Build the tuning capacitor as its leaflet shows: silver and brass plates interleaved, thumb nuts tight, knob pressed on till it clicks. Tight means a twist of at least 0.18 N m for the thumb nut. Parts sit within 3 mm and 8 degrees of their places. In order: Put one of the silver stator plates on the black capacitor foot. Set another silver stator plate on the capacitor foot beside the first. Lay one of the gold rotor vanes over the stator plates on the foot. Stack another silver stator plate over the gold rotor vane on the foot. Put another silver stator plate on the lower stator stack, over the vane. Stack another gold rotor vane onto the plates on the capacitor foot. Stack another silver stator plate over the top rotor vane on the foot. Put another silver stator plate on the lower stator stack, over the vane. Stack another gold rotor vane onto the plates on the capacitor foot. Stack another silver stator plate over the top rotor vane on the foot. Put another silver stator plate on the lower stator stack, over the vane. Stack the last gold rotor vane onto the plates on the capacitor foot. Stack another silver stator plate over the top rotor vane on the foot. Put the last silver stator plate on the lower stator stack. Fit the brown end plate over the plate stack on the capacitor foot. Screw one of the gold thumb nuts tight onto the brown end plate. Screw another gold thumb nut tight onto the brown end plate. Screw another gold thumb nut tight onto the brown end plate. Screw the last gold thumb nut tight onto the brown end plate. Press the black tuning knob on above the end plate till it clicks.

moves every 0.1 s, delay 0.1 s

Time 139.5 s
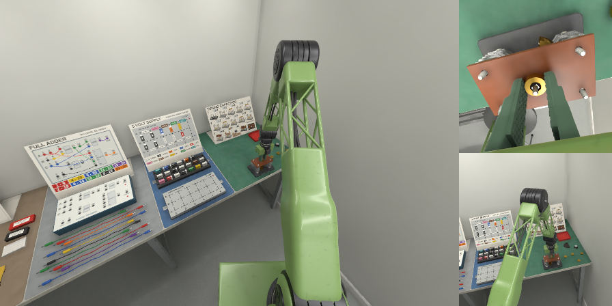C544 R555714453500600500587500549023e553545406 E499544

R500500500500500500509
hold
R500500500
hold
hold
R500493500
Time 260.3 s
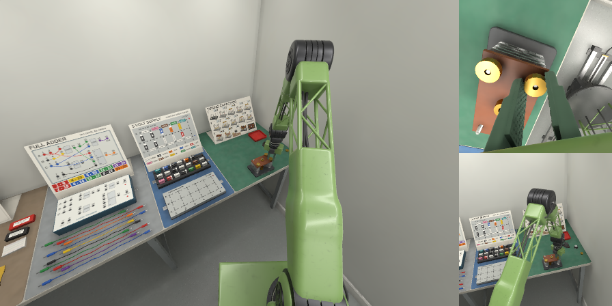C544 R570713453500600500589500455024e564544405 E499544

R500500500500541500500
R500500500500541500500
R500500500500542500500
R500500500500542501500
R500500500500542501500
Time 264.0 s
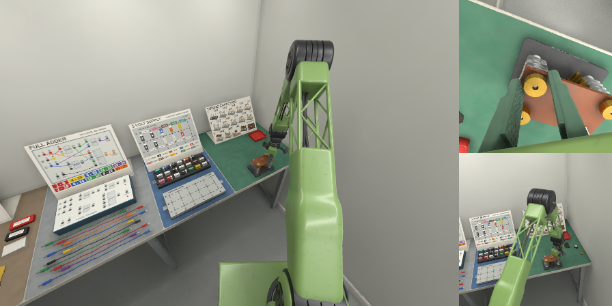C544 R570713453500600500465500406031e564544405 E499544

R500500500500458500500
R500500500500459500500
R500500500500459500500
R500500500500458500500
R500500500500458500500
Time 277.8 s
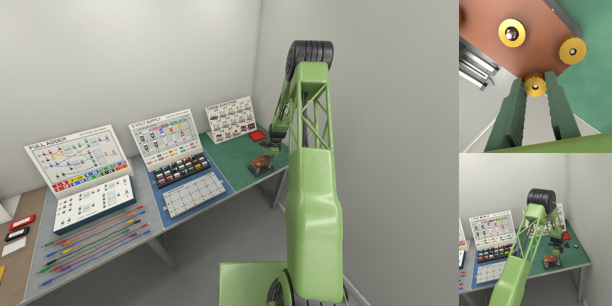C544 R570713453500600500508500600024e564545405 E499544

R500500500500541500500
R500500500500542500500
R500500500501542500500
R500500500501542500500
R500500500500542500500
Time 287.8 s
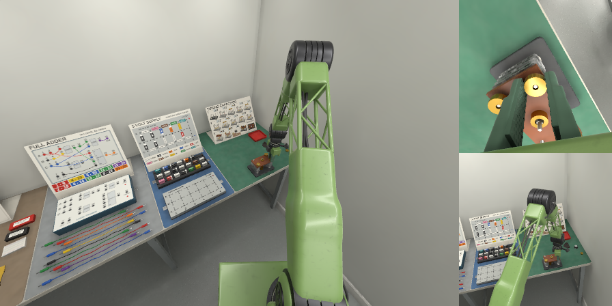C544 R570714453500600500513500401024e564545406 E499544

R500501500500533500500
R500501500501533500500
R500500500501534500500
R500500500500534500500
R500500500500534500500
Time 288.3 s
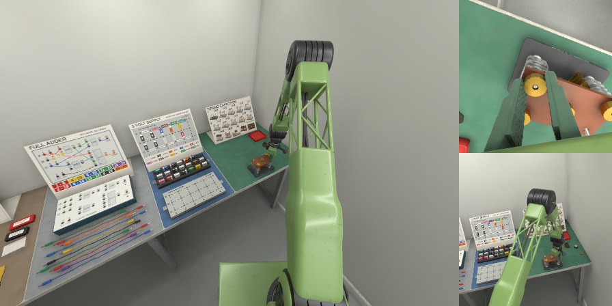C544 R570714453500600500453500412024e564545405 E499544

R500500500500533500500
R500501500500522500500
hold
R500500500500502500500
hold
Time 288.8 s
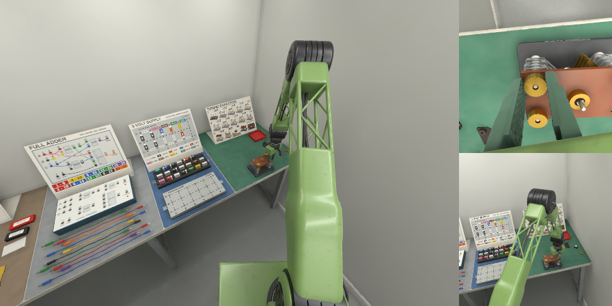C544 R570714453500600500424500435025e564545406 E499544

R500500500500501500510
R500500500500500500509
hold
hold
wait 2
R500493500
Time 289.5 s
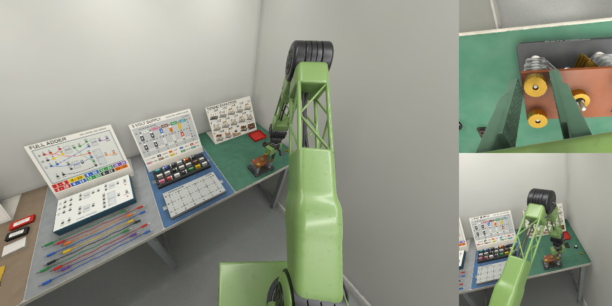C544 R570714453500600500424500435034e564545405 E499544

R500484501
R504476504500499500500
R509476509500495500500
R519484520501485499500
R527495528502475498500
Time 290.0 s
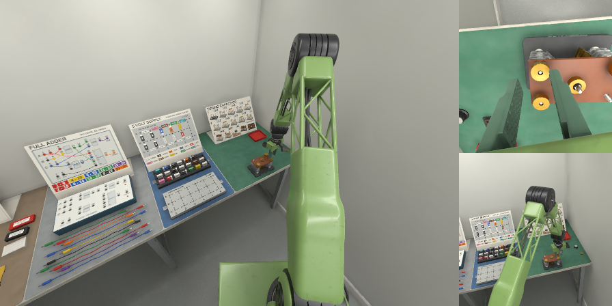C544 R571705455500600500426500433034e565539402 E499544

R531505531501468496500
R530510531501464496500
R529513531501463495500
R529516530501463495500
R528516529501463495500
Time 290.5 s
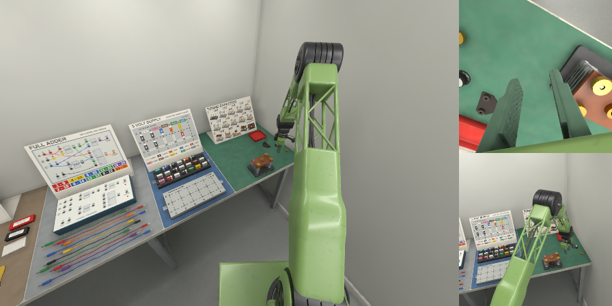C544 R585706470504600503469504405034e573547406 E499544

R528517529500463494500
R529518529500463494500
R528520529500464494500
R528521529499469494500
R526521528499476495500
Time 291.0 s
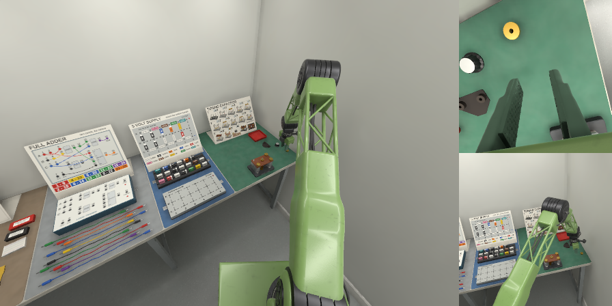C544 R602717487511599509544503410034e581562413 E499544

R520519521500486497500
R513513513
R506506507501499500500
hold
hold
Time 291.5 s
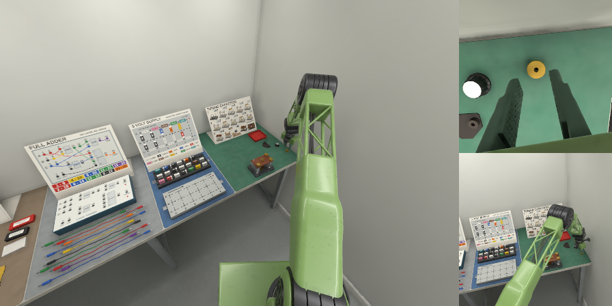C544 R611725497513599511564500423034e586574417 E499544

hold
R501506501
R503513502
R503517502
R502516501
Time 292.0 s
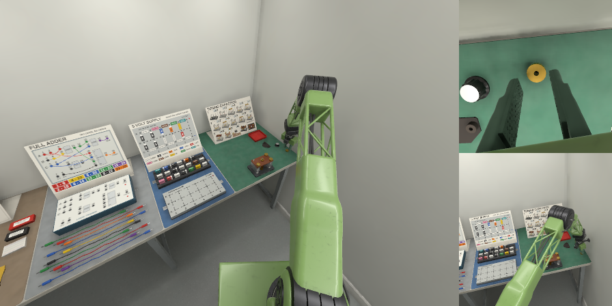C544 R612728497513599511564500423034e586576418 E499544

R501513500
R500509500
R500504500
hold
R500500500500500499485
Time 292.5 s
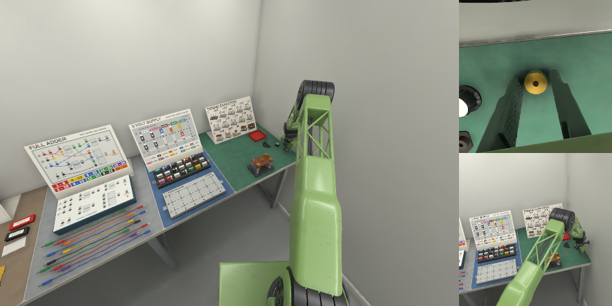C544 R613733498513599511564500423034e587581420 E499544

hold
hold
hold
hold
R500500500500500500492
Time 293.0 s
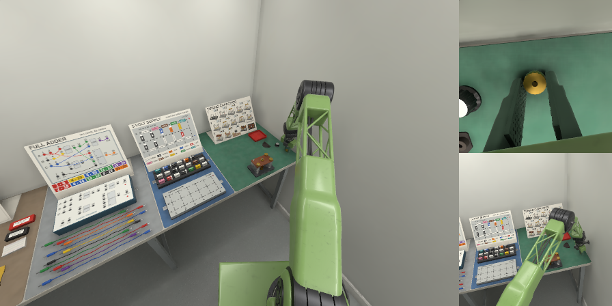C544 R613733498514598511564500423025e587581420 E499544

hold
hold
R499493500
R498486499
R498482498
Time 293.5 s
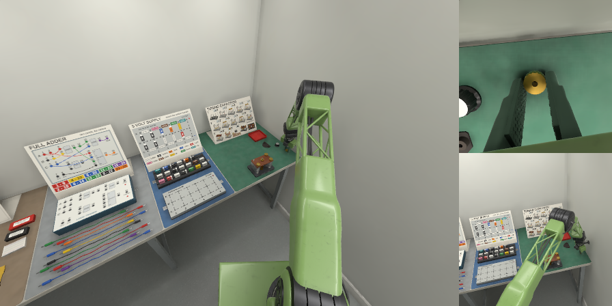C544 R613733498514598511564500423025e587580419 E499544

R498483498
R499490499
hold
hold
hold
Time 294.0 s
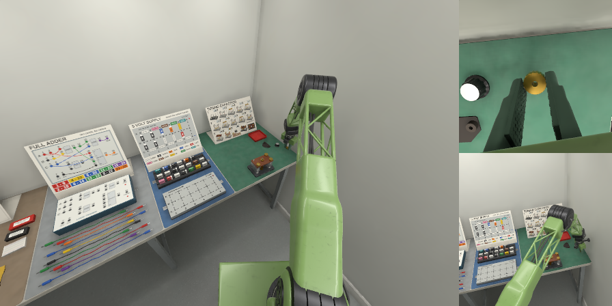C544 R612726497514598511564500423025e586575417 E499544

hold
R495494497499498500500
R489487493499495500500
R480482488497484499500
R473483484494473499500
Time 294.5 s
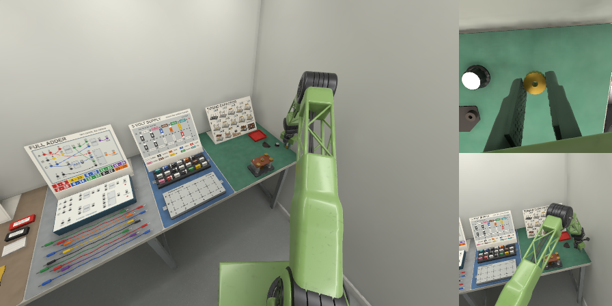C544 R609722495513599511569499428025e584572417 E499544

R473485483493466499500
R477488484492463499500
R479490487492462499500
R479492488493462500500
R480491487494462500500
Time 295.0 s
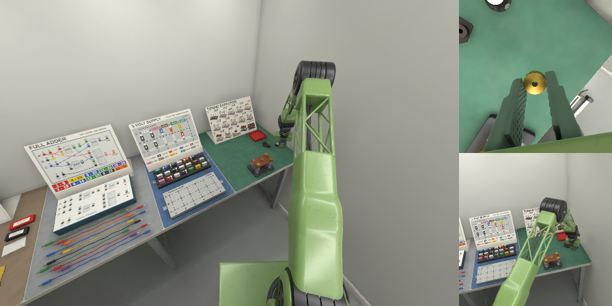C544 R595716487510599505599491487025e577562413 E499544

R480491486494462501500
R478491487494462501500
R479492487494461501500
R479492487494461501500
R480492487494462502500
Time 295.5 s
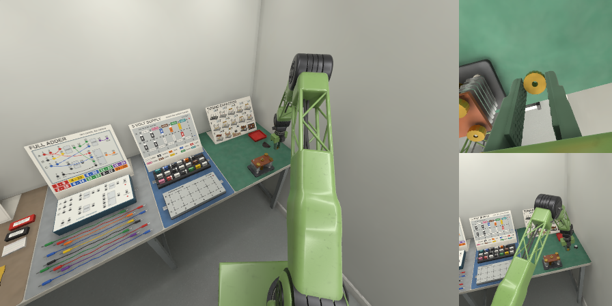C544 R585711480506600501586494550025e571555411 E499544

R479493486495462503500
R479493487496461503500
R479493487496461504500
R479493486495462504500
R479494486496462504500
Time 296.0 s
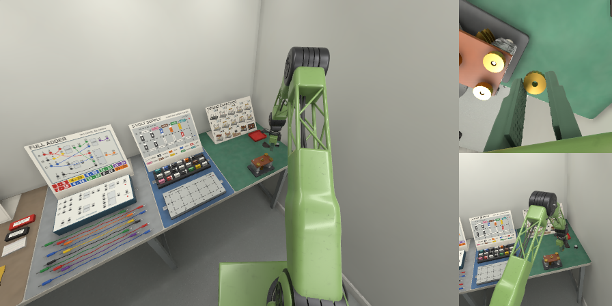C544 R573707472502600495524505597025e565550409 E499544

R478494487497461505500
R478494486497461505500
R479494486497462505500
R478494486497462506500
R477495486497462507500
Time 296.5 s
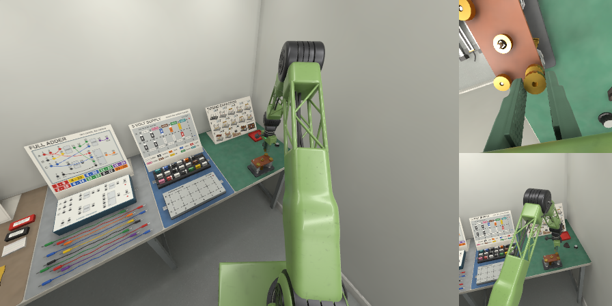C544 R561704464499599489453509588025e558545406 E499544

R477496486498462507500
R475497484498462507500
R469499481499466507500
R466502480499472506500
R474507484499483503500
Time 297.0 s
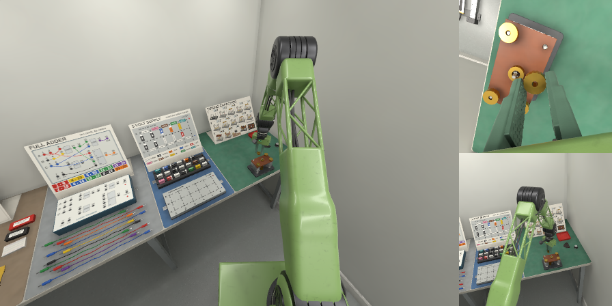C544 R548702456496599485410503543025e550542404 E499544

R485511491
R494508496500499501500
hold
hold
hold
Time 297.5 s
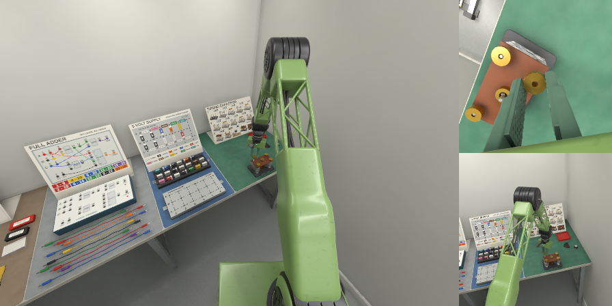C544 R540705451495598483404500529025e545542405 E499544

R500501500
hold
R500503500
R500507500
R500509500
R500509500
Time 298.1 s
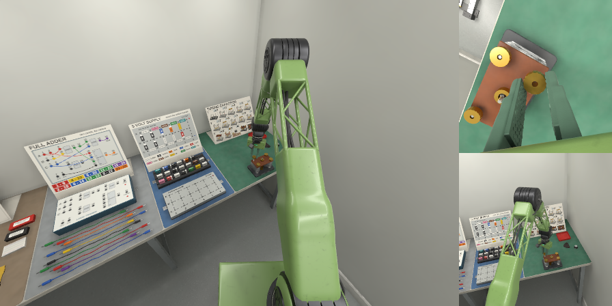C544 R540707451495598483404500529025e545544406 E499544

R500507500
R500506500
R500505500
R500506500
R500505500
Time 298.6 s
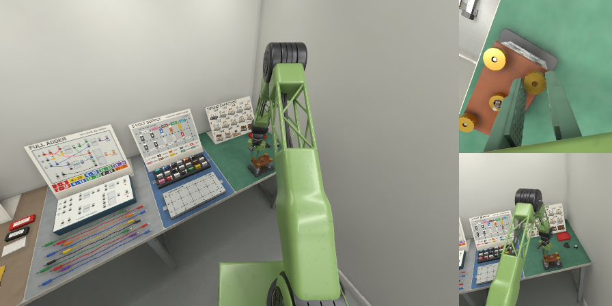C544 R540711451495598483404500529025e545546407 E499544

hold
hold
R499502500500517500500
R499502500500535500500
R500502500500542500500
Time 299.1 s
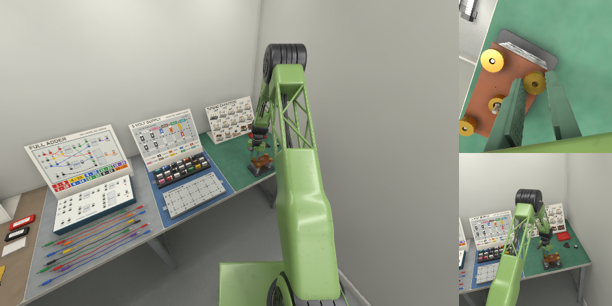C544 R540712452493598484408500538025e545547408 E499544

R500501500500542499500
R500501500500542499500
R500501500500542500500
R500501500500542500500
R500501500500542499500
